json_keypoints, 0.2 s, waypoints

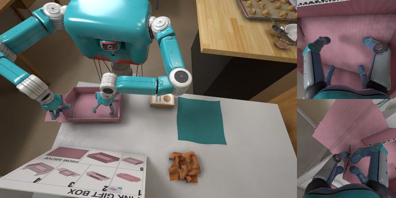R 494 -169 808, 0 0 -100, -15 99 0, 7, tips 0 -1 123, 19 0 91, 0 20 91, -19 0 91. L 429 24 788, 6 -31 -95, -80 55 -23, 100, tips 0 57 123, 57 0 123, 0 -57 123, -56 0 123. Base. Camera 726 267 1488, -47 -1 -88, -13 99 5
{"right": {"points": [494.3, -169.8, 928.4, 496.5, -182.7, 808.4, 492.3, -156.1, 808.4], "thumb": [0.0, -0.8, 123.3], "index": [19.4, 0.0, 91.0], "middle": [0.0, 19.5, 91.0], "ring": [-19.4, 0.0, 90.8]}, "left": {"points": [422.7, 61.9, 902.0, 381.1, 57.7, 774.4, 477.6, -8.8, 801.9], "thumb": [0.0, 57.0, 123.1], "index": [56.7, 0.0, 123.0], "middle": [0.0, -56.7, 123.3], "ring": [-56.4, 0.0, 123.3]}, "base": [0.0, 0.0, 0.000]}

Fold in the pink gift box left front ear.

{"right": {"points": [484.6, -155.4, 928.5, 486.4, -168.1, 808.5, 482.3, -141.6, 808.6], "thumb": [0.0, -0.6, 123.2], "index": [19.9, 0.0, 91.0], "middle": [0.0, 19.6, 91.0], "ring": [-19.8, 0.0, 90.7]}, "left": {"points": [423.1, 64.2, 891.7, 382.1, 57.6, 764.2, 477.6, -8.1, 792.8], "thumb": [0.0, 56.1, 123.8], "index": [57.0, 0.0, 122.9], "middle": [0.0, -57.1, 123.1], "ring": [-57.5, 0.0, 123.9]}, "base": [0.2, 0.0, 0.000]}
